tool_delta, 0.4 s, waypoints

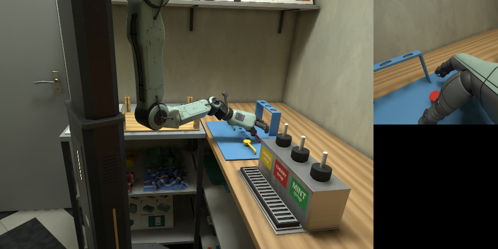R 344 476 1190, 51 65 56, 79 -11 -60, 115, tips 19 -13 148, 30 121 150, 8 124 150, -13 48 79. Base. Camera 533, 1 37 93, 100 -3 0

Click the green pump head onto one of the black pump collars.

R522466499521484481472t500516501i500487500m500482500r500500500 B500500500
